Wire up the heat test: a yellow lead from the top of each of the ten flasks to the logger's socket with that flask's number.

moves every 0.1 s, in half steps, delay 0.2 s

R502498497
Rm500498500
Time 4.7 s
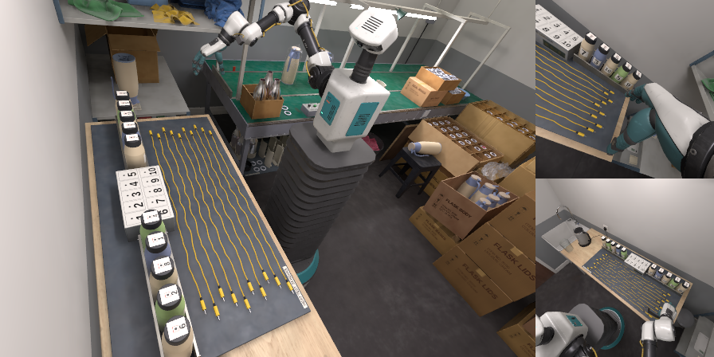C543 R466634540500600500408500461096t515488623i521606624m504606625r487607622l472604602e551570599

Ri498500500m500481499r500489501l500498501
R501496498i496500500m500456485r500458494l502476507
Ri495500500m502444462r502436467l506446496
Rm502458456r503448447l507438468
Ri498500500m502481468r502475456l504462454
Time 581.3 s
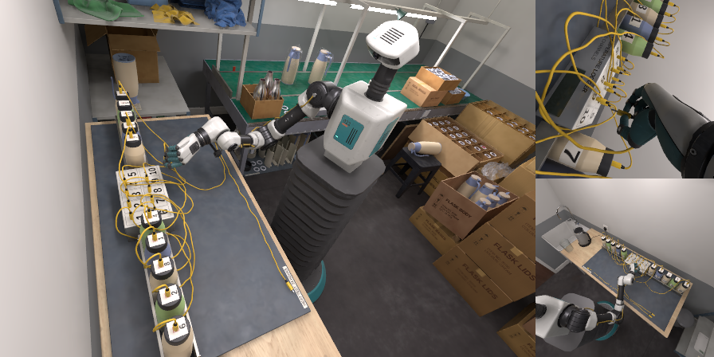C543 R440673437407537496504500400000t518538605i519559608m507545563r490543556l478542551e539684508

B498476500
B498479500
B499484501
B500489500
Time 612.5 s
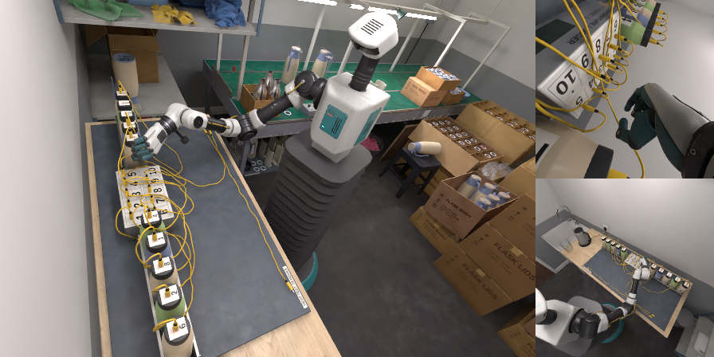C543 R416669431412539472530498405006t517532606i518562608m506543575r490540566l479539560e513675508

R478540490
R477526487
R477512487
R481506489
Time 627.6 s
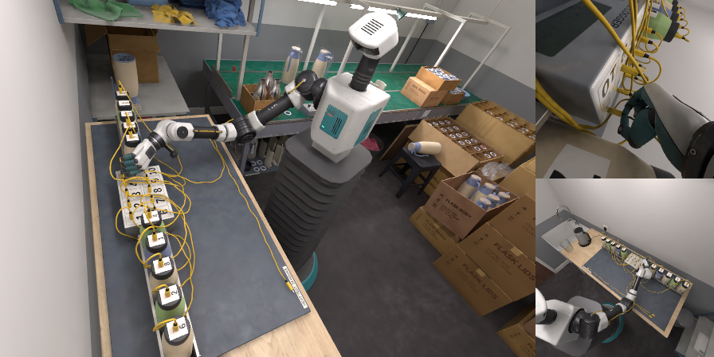C543 R406685427412539472530498405000t517538606i519552608m507546562r490543556l478542551e511673500

Ri506478482
R504492500t503517489i504484488m500499503r500499502l500499501
Rt501504496i501499496m500499504r500498507l501498505
R506494500t500494501i499510499m500499510r500498506l501498508
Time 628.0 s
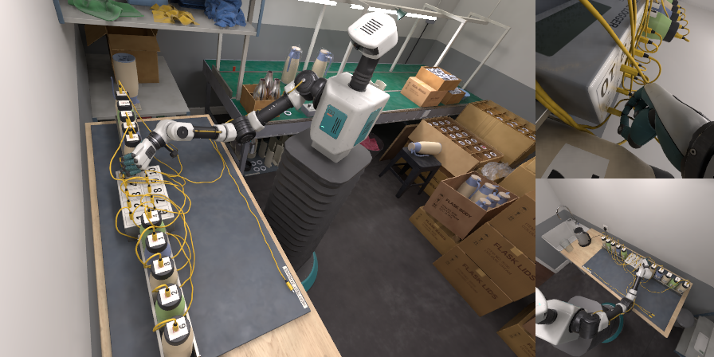C543 R406685427412539472530498405000t517538606i519552608m507546562r490543556l478542551e511673500

Rt500492502i499511500m500499505r500499508
R510494502t499492503i498511501
R523492507t499496500i498508501m499500502r500499503l500500502
R539484510t500500499i499507501m499500504r500500501
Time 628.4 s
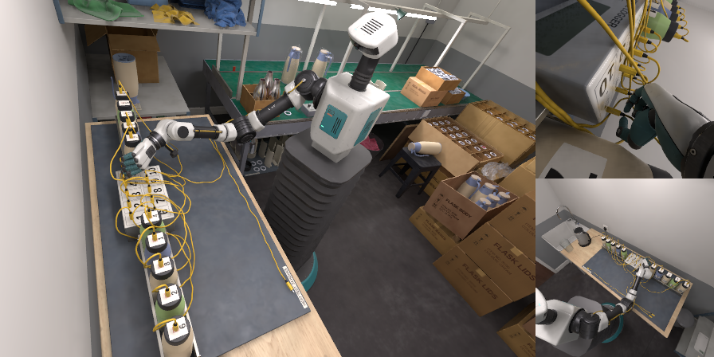C543 R407685427412538472530498405005t518532607i519560607m507544570r490541564l479539558e511673500

R558474516i499504501
R571468520i500498500m500500502
R573466523i500496500
R565468520
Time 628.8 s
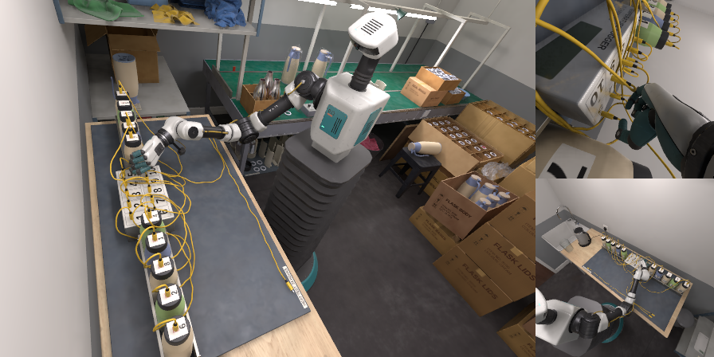C543 R415681430412539472530498405010t517531607i517567608m506544574r490540566l479539560e515677505

R552474515
R537482510
R521488506i500499500
R508494501
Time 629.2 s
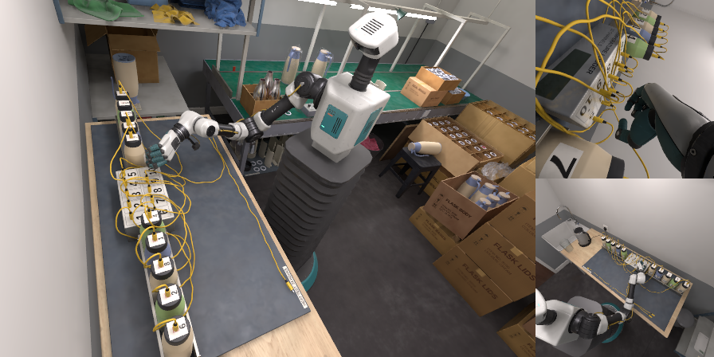C543 R427676433412539472530498405008t518531607i518564608m506544574r490540566l479539560e520681515

hold
hold
hold
B498499498
B492495492
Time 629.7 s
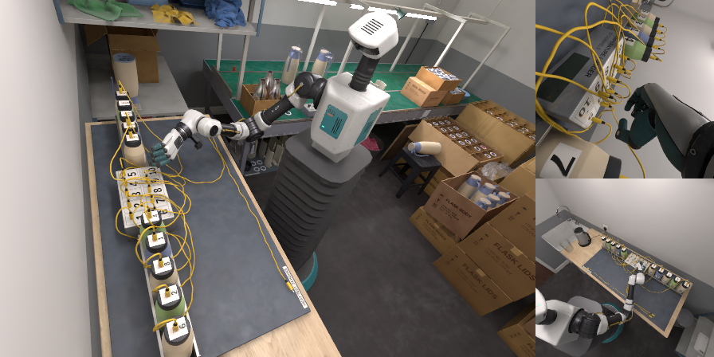C543 R429675434412539472530498405008t518531607i518564608m506544574r490540566l479539560e521682516

B483489484
B475484476
B469480470
B465478467
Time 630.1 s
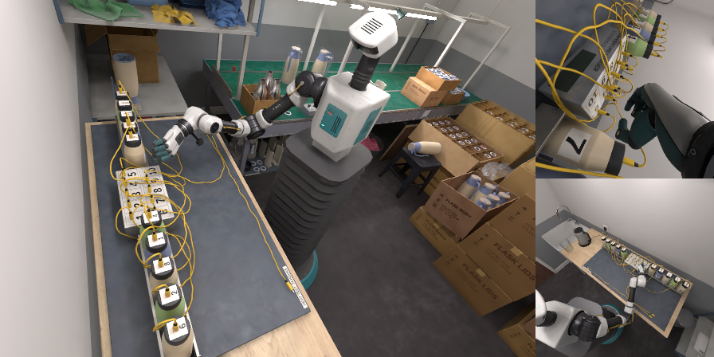C543 R428675444411539475527499404008t518531607i518564608m506544574r490540566l479539560e523681523

B465478468
B468480470
B474484475
B481489481
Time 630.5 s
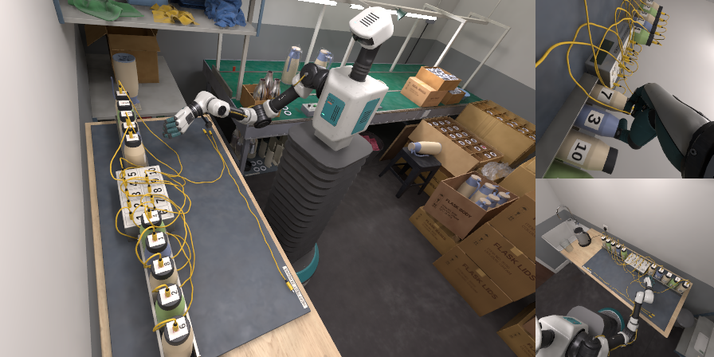C543 R430675481409539483517498401008t518531607i518563608m506544574r490540566l479539560e531681547

B490494490
hold
hold
hold
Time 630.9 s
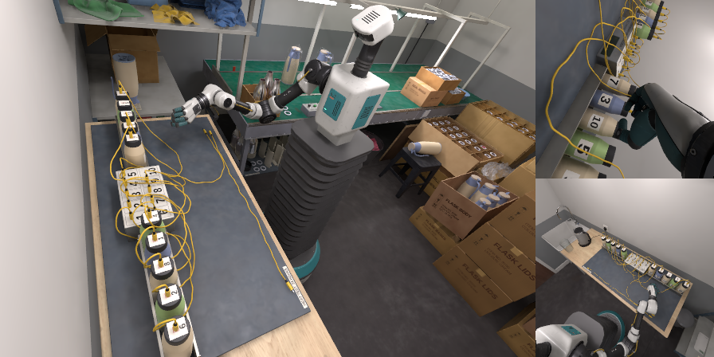C543 R433675497409538488512498401008t518531607i518563608m506544574r490540566l479539560e538682560

hold
hold
hold
hold
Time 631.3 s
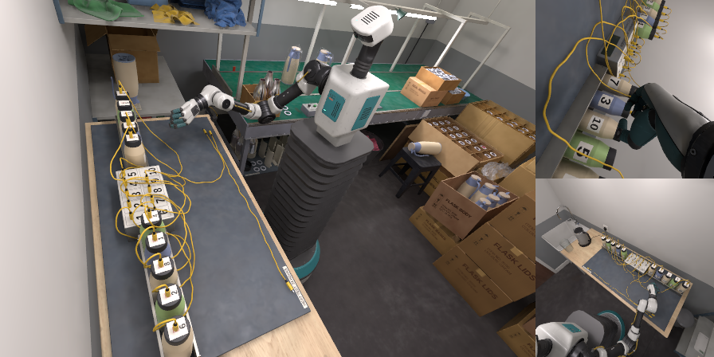C543 R432675495409539488513498401008t518531607i518563608m506544574r490540566l479539560e538682560

hold
hold
R514500513498508498500t500499500i500501500
R527506531497516493500
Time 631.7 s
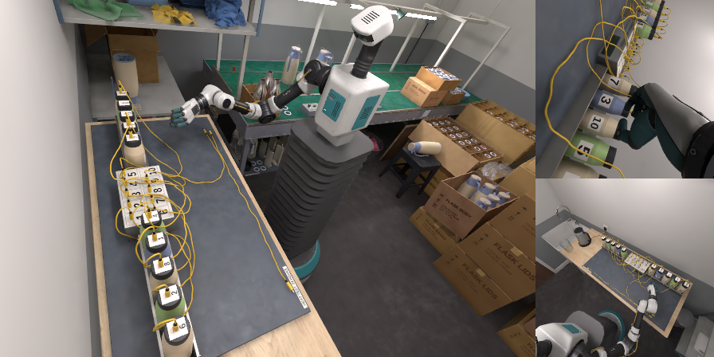C543 R432675496409539488512498401008t518531607i518563608m506544574r490540566l479539560e538682560

R539512552496526487500
R549514566495536485500
R559518576493544480500
R564520583492548478500
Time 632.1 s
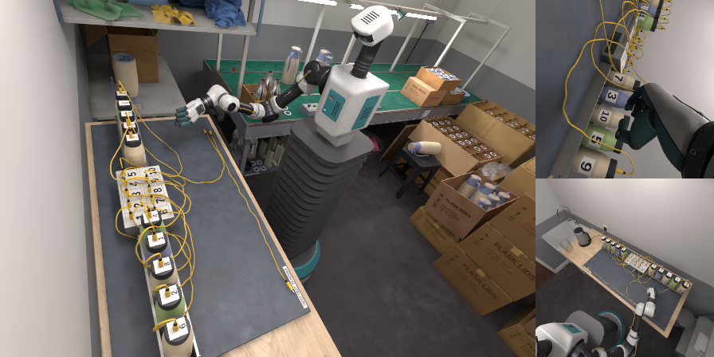C543 R438678504411545499499495400009t518530607i518564608m506544574r490540566l479539560e542683565

R564522585492550478500
R564522585492550478500
R563524587492550478500
R563524587494550479500
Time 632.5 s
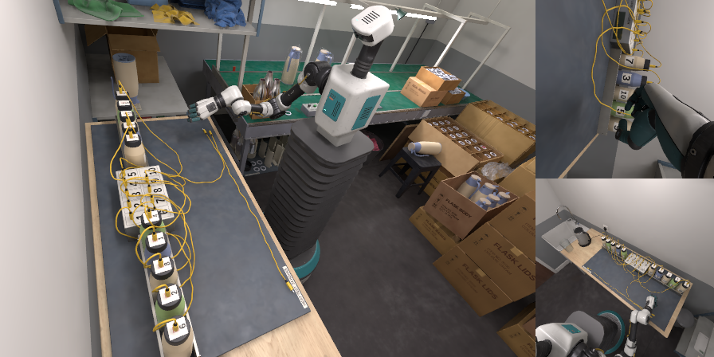C543 R451683522422558524465492407009t518530607i518564608m506544574r490540566l479539560e552684578

R560530584494550479500
R556538580494548479500
R538550558493542480500
R518558534495534483500
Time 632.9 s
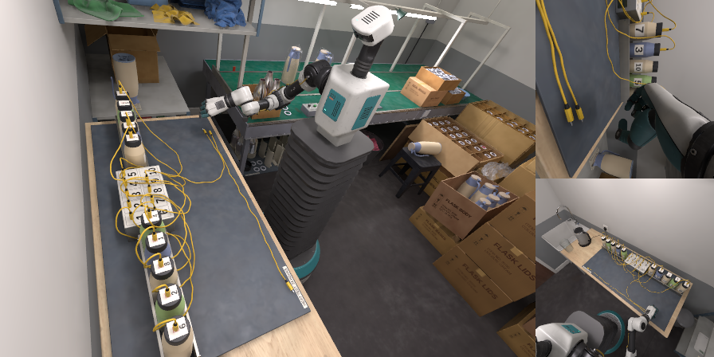C543 R464690541444570544434495425009t518530607i518564608m506544574r490540566l479539560e558677593

R500552510498522489500
R493540495
R494520491
hold
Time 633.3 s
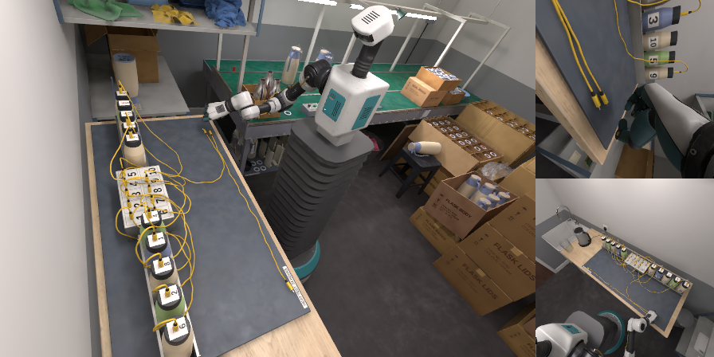C543 R468700548461577551421499439009t518530607i518564608m506544574r490540566l479539560e562679592

hold
hold
R500498498
hold
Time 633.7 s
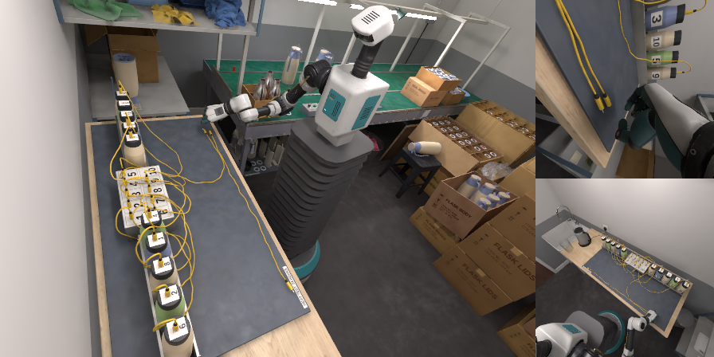C543 R468703547461576551420500440009t518530607i518564608m506544574r490540566l479539560e563682588

hold
hold
hold
R498498498
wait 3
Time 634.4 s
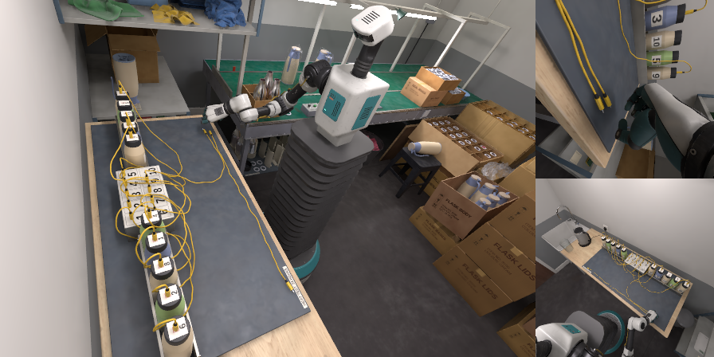C543 R467703547461576551420500440009t518530607i518564608m506544574r490540566l479539560e563682588

R496508489500490500500
R489518482500478500500
R486528477500468500500
R484534477500464500500
R487540481500470500500
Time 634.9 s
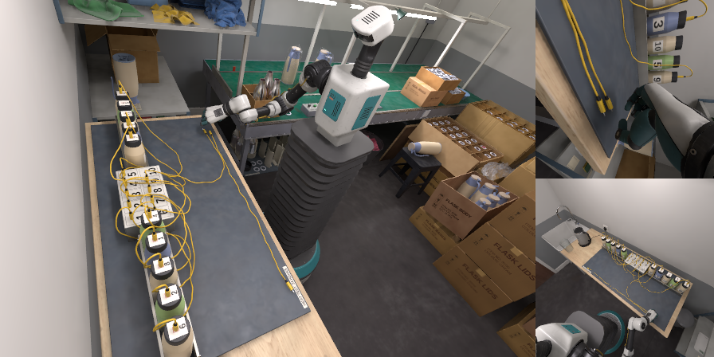C543 R466705546458576548425500434009t518530607i518565608m506544574r490540566l479539560e563682589

R494538487500482500500
R499530492500490500500
R501522496
R504520499
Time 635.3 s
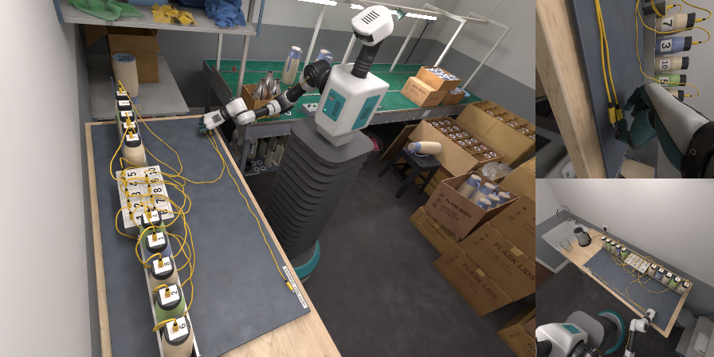C543 R463713542449576539439500421009t518530607i518565608m506544574r490540566l479539560e564681590

R506522499
R506524499t501499500
Rt502499500
Rt503499501
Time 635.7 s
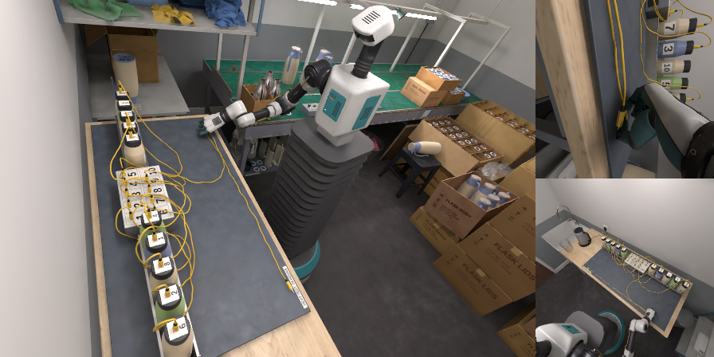C543 R463715541447576538441499419009t516530606i518564607m506544574r490540566l479539560e565682589

hold
Rt504499501i500501503
Rt503504501i500497502
Rt502504501
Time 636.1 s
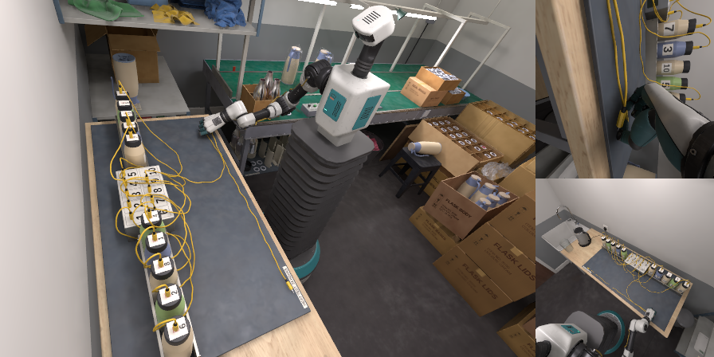C543 R463715541447576537442499419009t515530606i518564606m506544574r490540566l479539560e566682589

Ri500497502
Rt502503500i500496501
R505522505
Rt502499500i500501501
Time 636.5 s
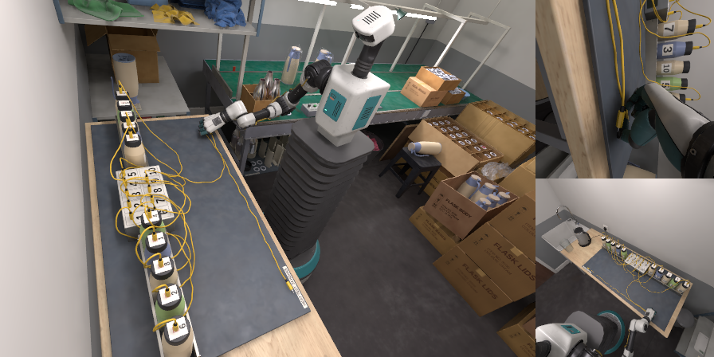C543 R463715541446576537442498419005t516533606i518562607m506544574r490540566l479539560e565682589

Rt502502498i501496499m500500499r500500499l500500499
Rt502507496i501491497m500500497r500500497l500500497
Rt503510495i502488496l501500497
Rm500500497r500500497
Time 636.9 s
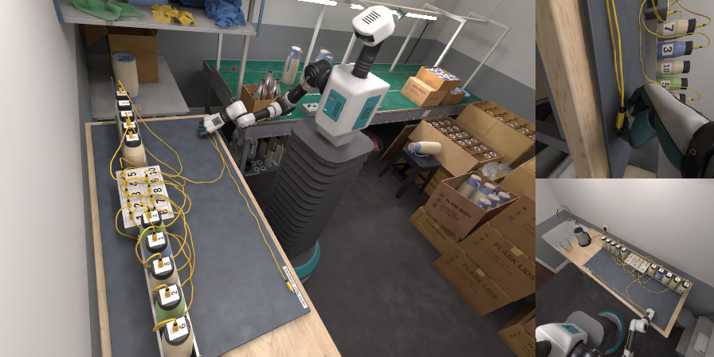C543 R463715541447576537442498419004t516534605i518562606m506544574r490540566l479539559e565682589

Rt502509496m500500497r500500497l501501498
Ri502490497m500500497l500500498
Ri502489497m500500497r500500497l500500498
Rm500500497r500500497l500500498
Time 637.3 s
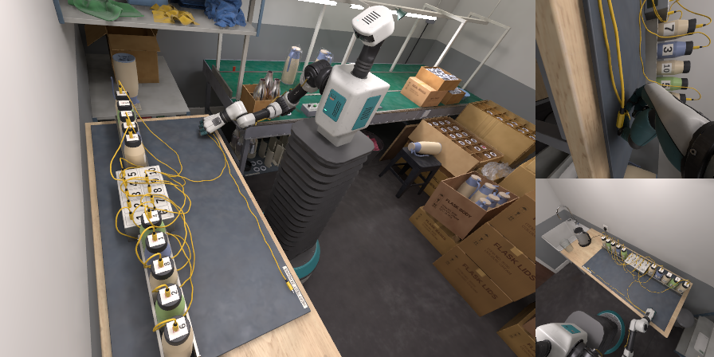C543 R463715540447576537441498419000t517537604i518560605m506544570r490540562l479540556e566682589

R505516505
R503506507t503510495i502489496m500500497r500501497l500501498
R503498507503502496500
R501488504
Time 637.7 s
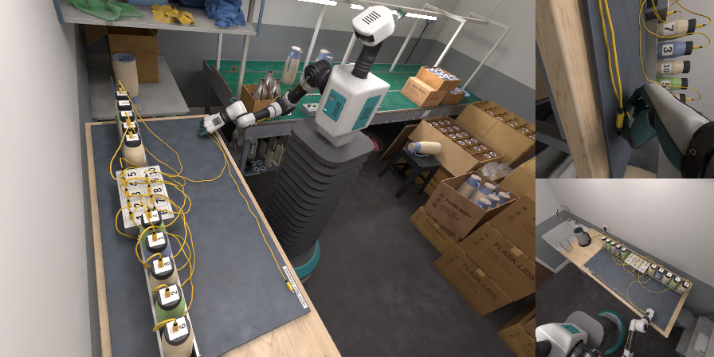C543 R463715540447576537441498419000t517537605i519560606m506544566r491540559l479540554e565682589

R500470502500502500500t501511494i501489495m500501498r499501499l500501499
R498444498498502500500t501510495i501490496l500501499
R495426495488508498500t501506497i500494498m500501499r499501499l500501499
R487416494474518497500t501505497i501495498r500501499
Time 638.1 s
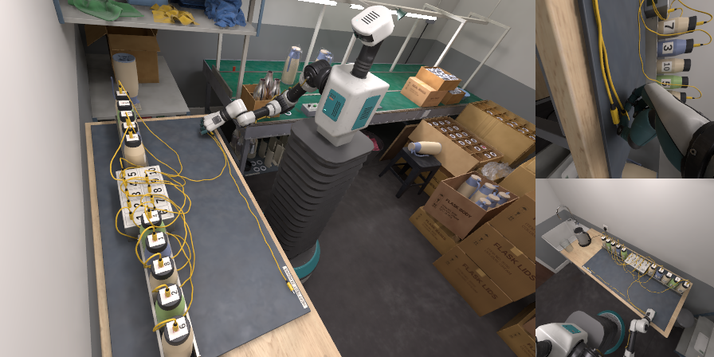C543 R463713542448577538440500420000t517536605i519559606m506544564r490541557l479541552e564680591

R471418491462526495500
R454426483456530494500
R439436477454532496500r500501500
R432444473454532496500
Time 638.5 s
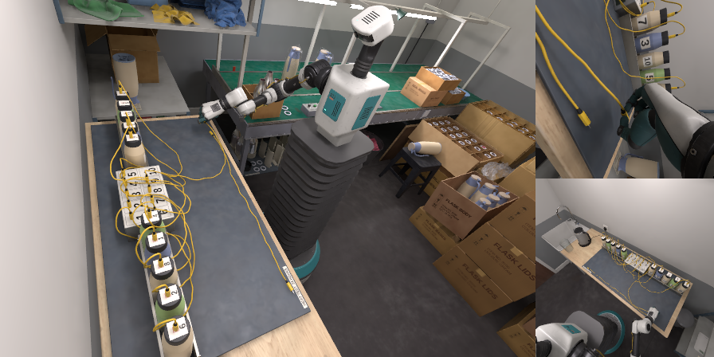C543 R460698541454583530432488428001t517536606i519558607m506545563r490542556l478542551e553667601

R430450473454532496500
R427452474454532496500
R427454474454532496500
R427454474454532496500
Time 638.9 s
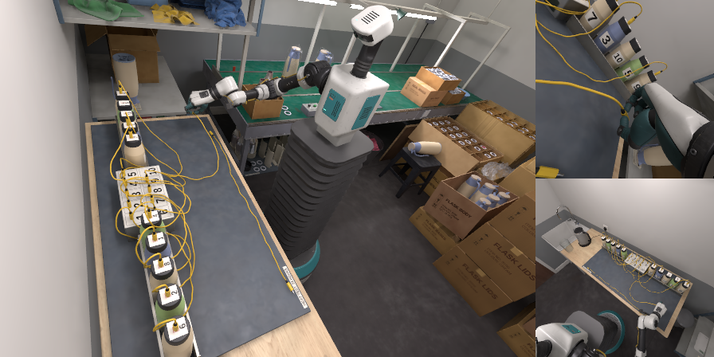C543 R447686535462592510417471452001t517536606i519558607m506545563r490543556l478542551e543668594

R430454473454532496500t501507496i501494497
R428454472454532496500t501508495i501493496
R430454473454532496500t501510495i501491496
R429454475454532498500t501511494i501490495
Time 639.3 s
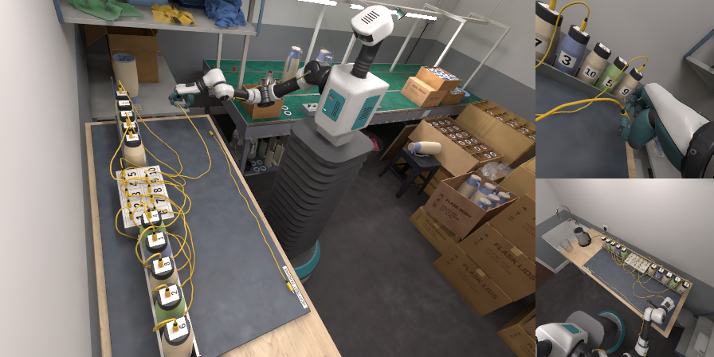C543 R431677529466593487408464484001t517536606i519558607m506545563r490543556l478542551e534672579

R429454475454532498500t502512493i502489494
R431454475454532496500
R432456473454532496500t503513493i503488493
R430456473454532496500
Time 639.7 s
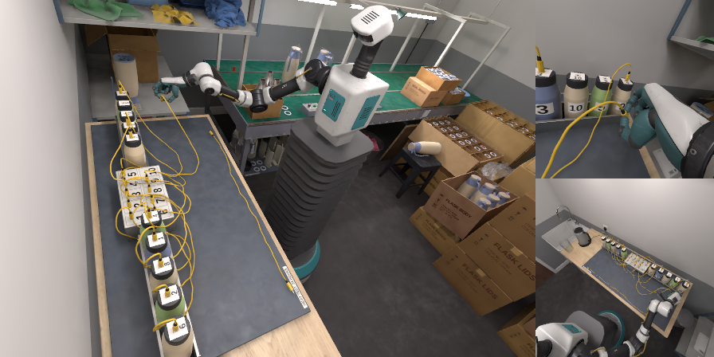C543 R418669524464587467407466513001t516536606i518558607m506545563r490543556l478542551e525670563

R430458469456532496500
R431462467456532496500
R434474463458530496500
R441486459464526497500
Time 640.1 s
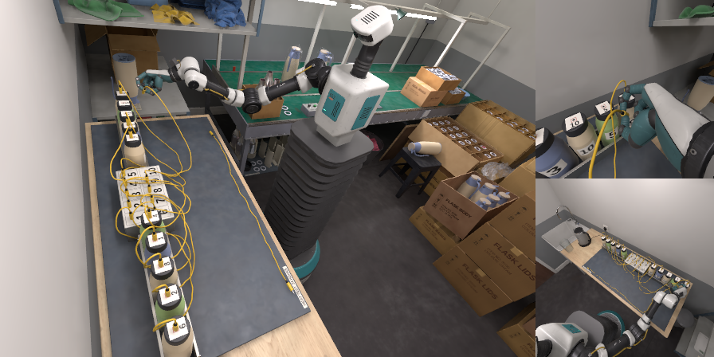C543 R402661518458575448412480543000t516538605i527556607m506545563r490543556l478542551e516662547

R455498459474520499500
R470504466t505510495i494489493
R484506477496504501500
R496500491t506507497i495491494
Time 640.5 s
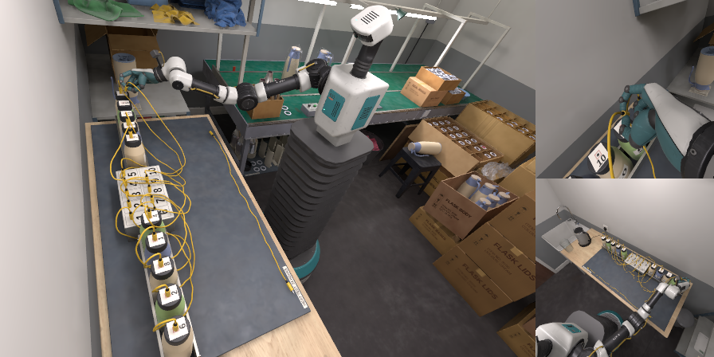C543 R387656508448559438423499564000t515539605i527556607m506545563r490543556l478542551e509650532

Rt502505498i500493497
hold
Ri501494497
hold
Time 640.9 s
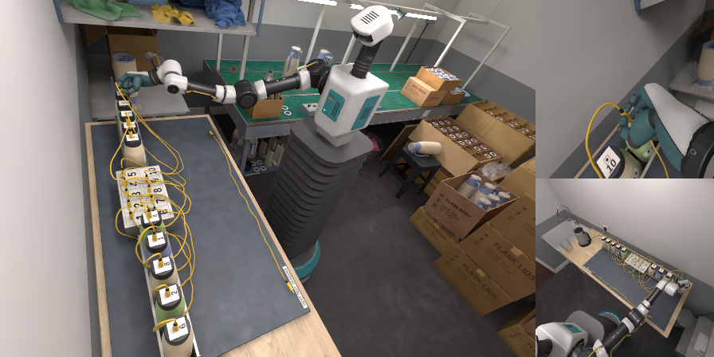C543 R384657505447557438424500565000t519536606i518558608m506545563r490543556l478542551e508646529

hold
hold
hold
R508494501
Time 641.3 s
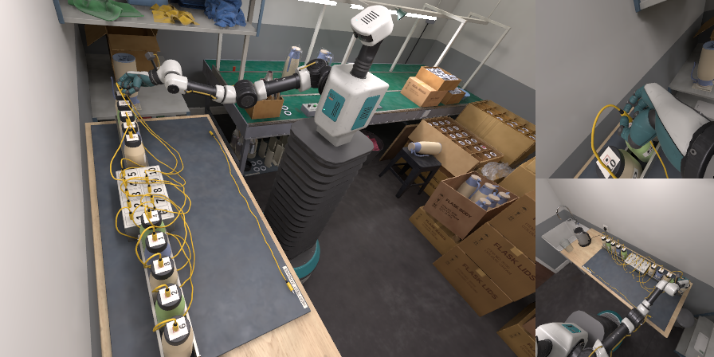C543 R384657505447557438424500565000t517536606i518558608m506545563r490543556l478542551e508646529

hold
hold
hold
hold
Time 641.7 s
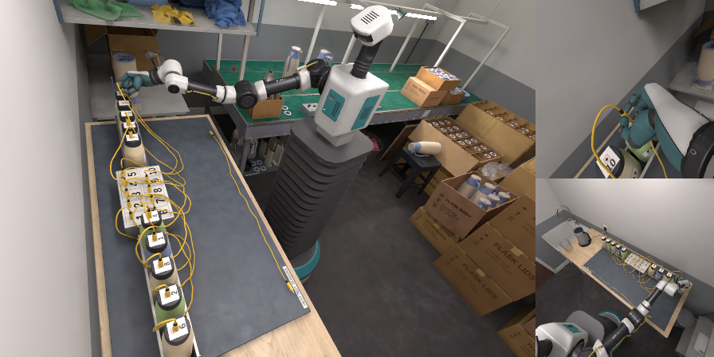C543 R385657505447557438424500565000t517536606i518558608m506545563r490543556l478542551e508646529

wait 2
R505498497493500505500
R503500496484500511500
R503504494476500518500
R501504494474500522500
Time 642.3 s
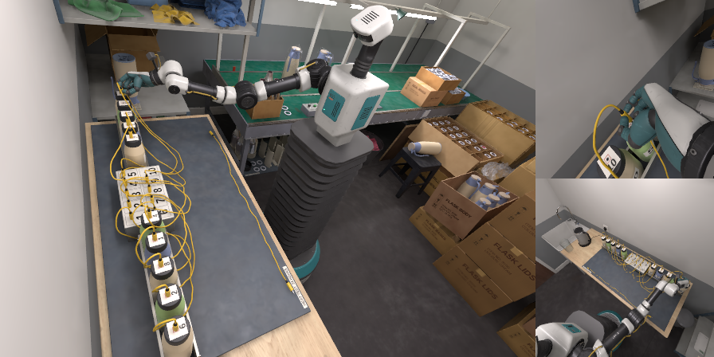C543 R385657505446554436424500565000t517536606i518558608m506545563r490543556l478542551e508647529

R503508496476500518500
R506508501481500513500
hold
hold
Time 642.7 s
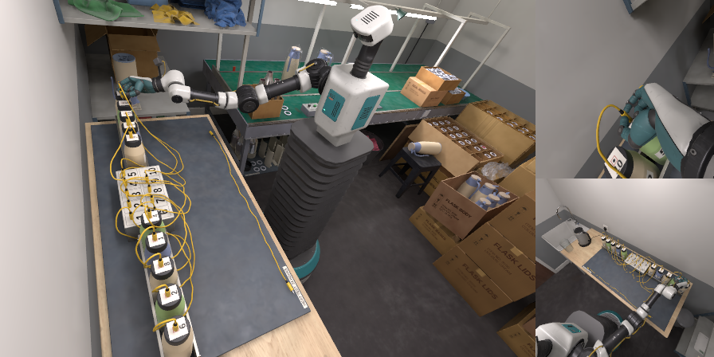C543 R384659504440535428424502565000t517536606i518558608m506545563r490543556l478542551e511653532

Rt501507496i501493496
Rt501507497i501494497
hold
hold
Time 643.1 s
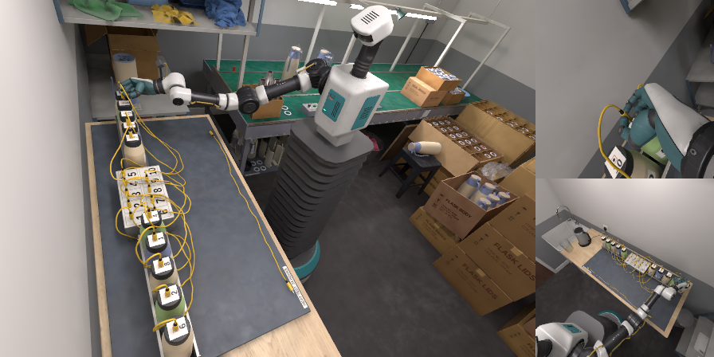C543 R384659504439533428424502565000t517536606i518558608m506545563r490543556l478542551e512655533

hold
R504500501
R502506500
R502508500
R504506499
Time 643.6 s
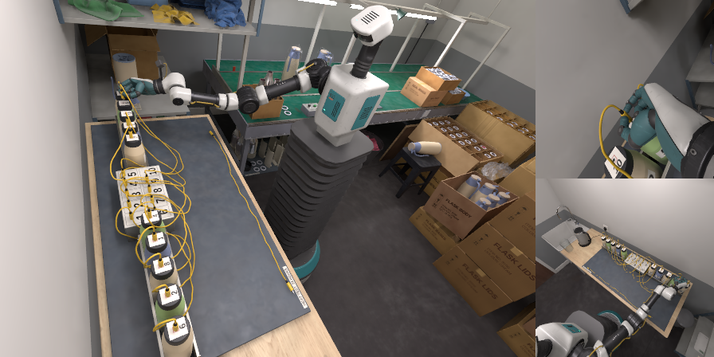C543 R384659504439533428424502565000t516536606i518558608m506545563r490543556l478542551e512655533

R504506499
R504508499
hold
hold
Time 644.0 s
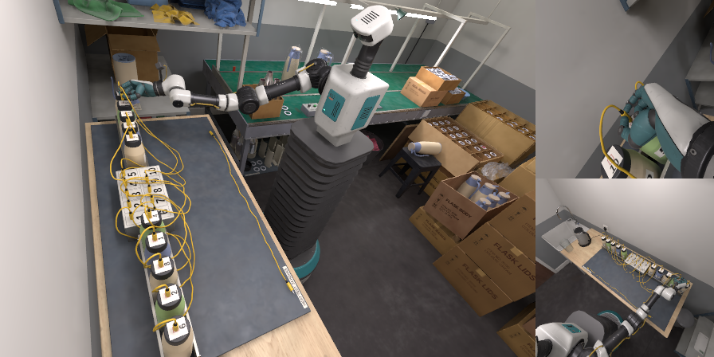C543 R384662504439533428424502565000t516536606i518558608m506545563r490543556l478542551e512655532

hold
R504498499502500500500t502510495i502491495
R504500499504500501500t503514492i503487492m500500501
R504502499505500505500t503517490i503484490
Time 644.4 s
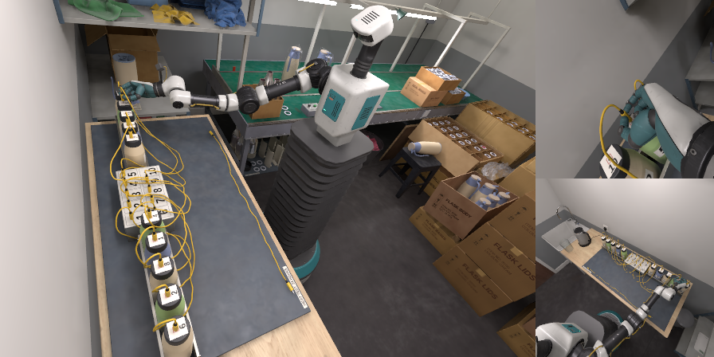C543 R384663504439533428424502565000t517536606i518558608m506545563r490543556l478542551e512654532

R506504499502500509500t503519488i504482488
R506504499497500506500t503521486i504480486
R506506501492500499500t503523484i504478484m500500499
R504506503493500495500t504524483i505478483
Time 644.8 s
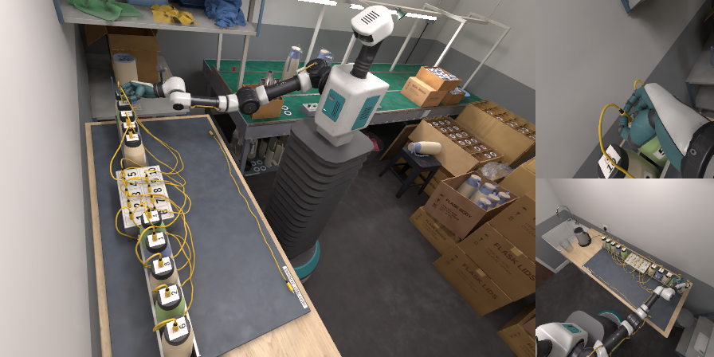C543 R384663504438533428424498565000t518537606i519557608m506545563r490543556l478542551e512655532

R502508500498500491500
R502508498503500494500
R505504497504500501500
hold
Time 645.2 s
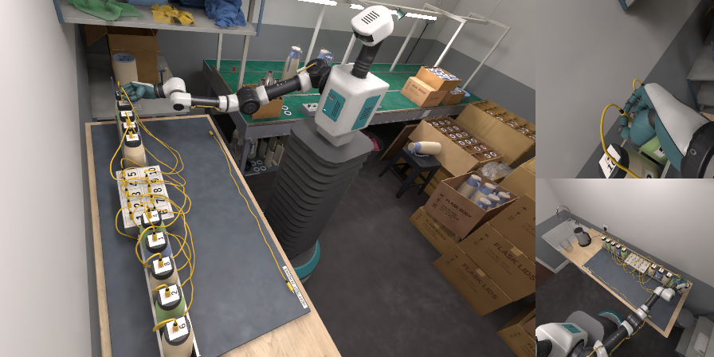C543 R384663504439530427424501565000t518537606i519557608m506545563r490543556l478542551e512655532

R506504499502500500500
hold
hold
R506500499t503522485i505479485m500500501r500500501
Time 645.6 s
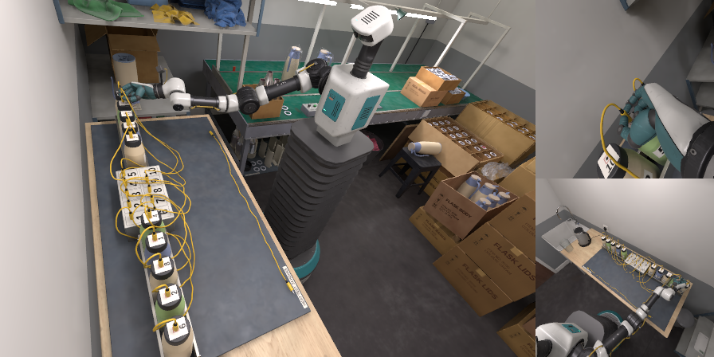C543 R384664504439532428424500565000t518537606i518558608m506545563r490543556l478542551e512655532

R507498497t501512493i502489492m500499505r500499502l500500502
Rt500499499i500501498m500498508r500499505l501497505
R506498499500500498500t500493502i499506500m500500506r500498505l501497507
R506498499510500492500t500491502i499506500m500500504
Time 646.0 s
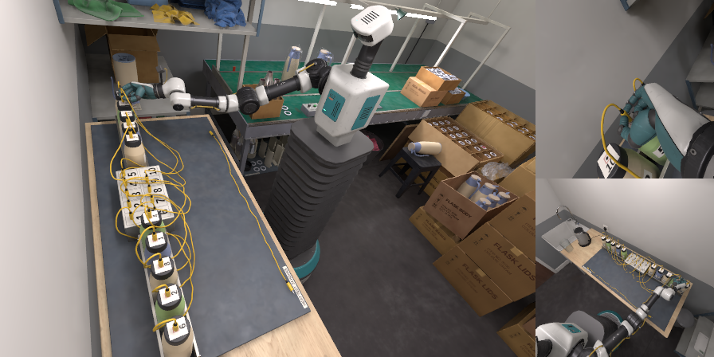C543 R384664504439533428424500565000t517537606i518558608m506544565r490543557l478542552e512655532

R505496497519500483500t500492502i499506501m500500502r500500502l500500504
R503494494526500480500t500498499i500503500m500500502r500500502l500500502
R501496496524500480500m500500502
R502496498517500487500t500502499m500500503r500500502
